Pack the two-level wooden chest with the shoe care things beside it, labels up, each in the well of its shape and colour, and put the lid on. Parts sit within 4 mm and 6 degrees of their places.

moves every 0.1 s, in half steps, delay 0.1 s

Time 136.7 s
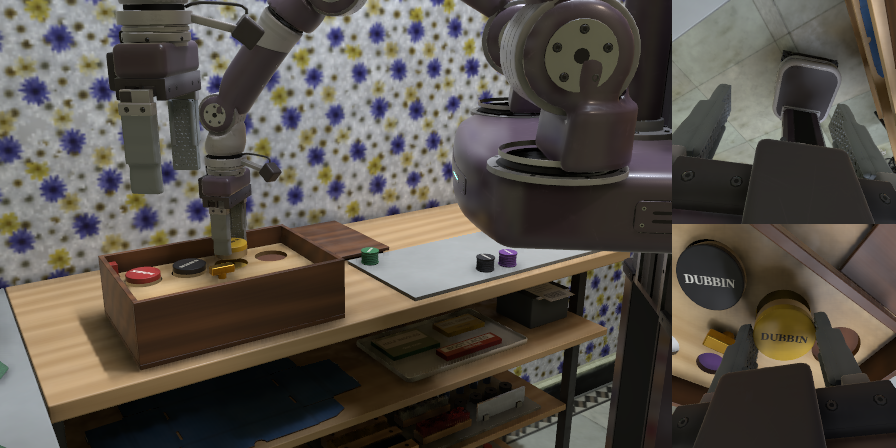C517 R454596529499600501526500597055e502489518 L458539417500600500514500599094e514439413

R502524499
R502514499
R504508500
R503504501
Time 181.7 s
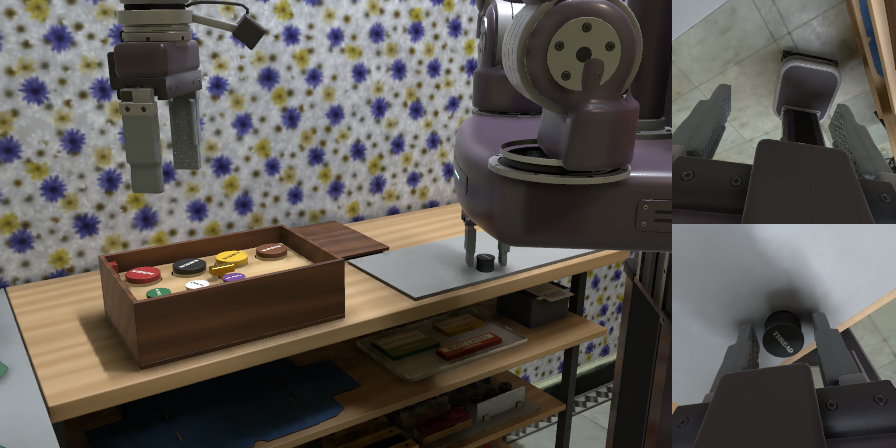C517 R573615561500600500600500501052e572488556 L459539417500600500514500599094e514438413

hold
hold
hold
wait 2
R499478498e498478505 Le500498500
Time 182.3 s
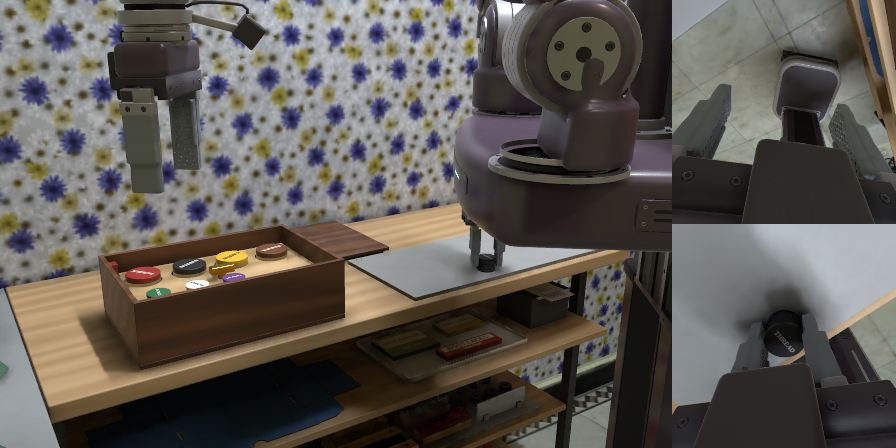C517 R573614561500600500600500501034e572488556 L459539417500600500514500599094e514438413

R492454498500498500500e492456507 Le500496500
R467438498500492500500e468440508 Le499498503
R436432496500484500500e439434506 Le501500502
R408436493500474500500e415438499 Le502500499
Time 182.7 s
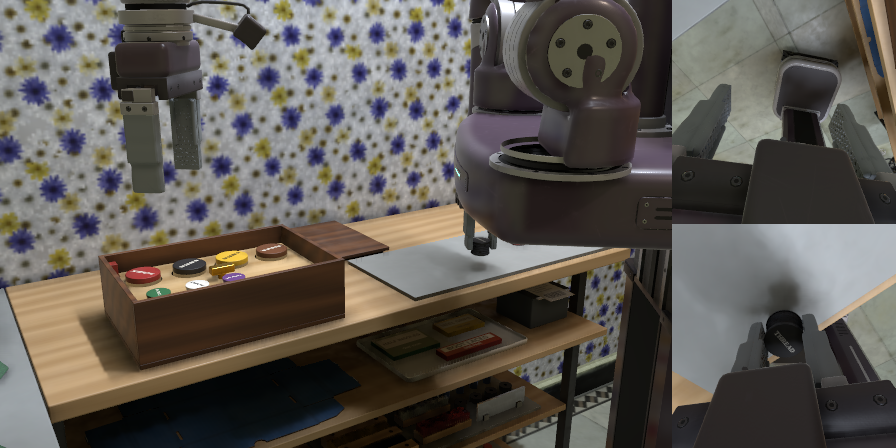C517 R563601561501600501600499509034e565476557 L459539417500600500514500599094e513438413

R389446488498464501500e398448489 Le502500499
R382458480499456503500e399460469
R382464476499452503500e411470446
R383468468499448503500e420476437
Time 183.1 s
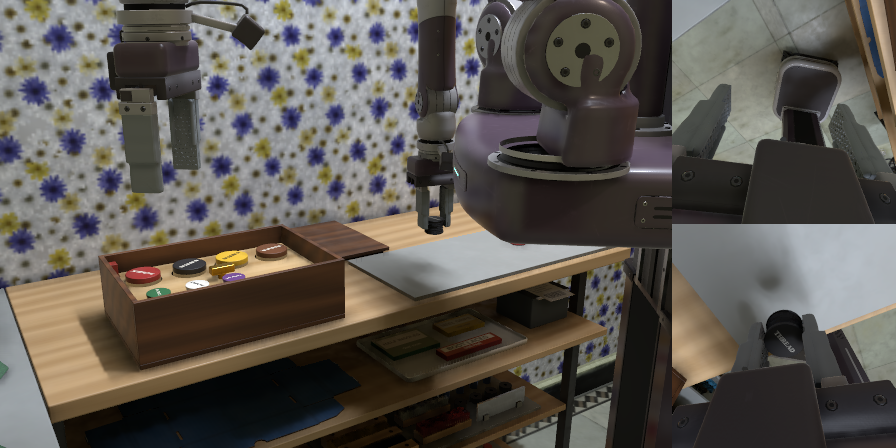C517 R539593557500600500593500537034e543466549 L458539417500600500514500599094e513438413

R385472460500444500500e427482437
R387474452500442500500e434484433
R389474447499442503500e441486434
R391476439499442503500e446488438
